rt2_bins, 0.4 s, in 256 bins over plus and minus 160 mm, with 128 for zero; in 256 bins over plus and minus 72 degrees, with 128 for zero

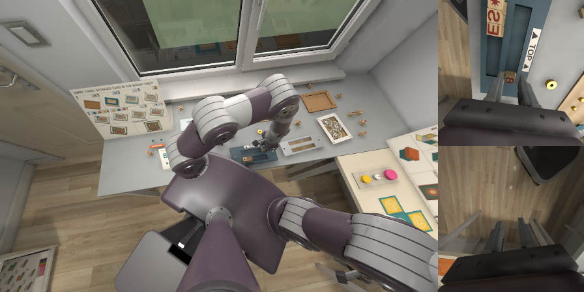R 59 -456 127, 0 0 -100, 50 87 0, 32. L 367 -47 50, 0 1 -100, 77 64 0, 32. Base. Camera -10 25 815, 31 18 -93, 50 -87 0

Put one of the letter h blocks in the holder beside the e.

0 128 128 128 128 128 128 169 148 184 162 127 128 106 169 128 128 128
